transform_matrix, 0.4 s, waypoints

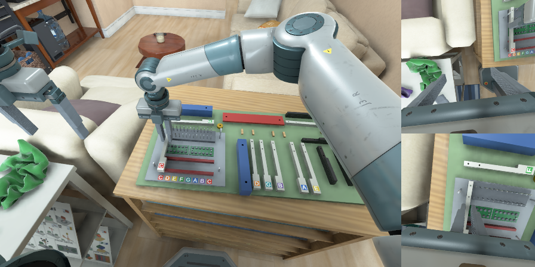R 532 171 63, 0 0 -100, 1 -100 0, 16. L 395 400 236, 0 0 -100, 0 -100 0, 128. Base. Camera 132 11 586, 64 6 -77, 9 -100 0
right matrix: 1.000 0.006 0.005 0.532 0.006 -1.000 -0.002 0.171 0.005 0.002 -1.000 0.063; gripper: 0.016
left matrix: 1.000 0.001 -0.002 0.395 0.001 -1.000 -0.001 0.400 -0.002 0.001 -1.000 0.236; gripper: 0.128
base: 0.000 0.000 0.000

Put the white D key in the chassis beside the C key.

right matrix: 1.000 0.005 0.003 0.521 0.005 -1.000 -0.003 0.026 0.003 0.003 -1.000 0.077
left matrix: 1.000 0.001 -0.001 0.395 0.001 -1.000 0.000 0.400 -0.001 0.000 -1.000 0.236
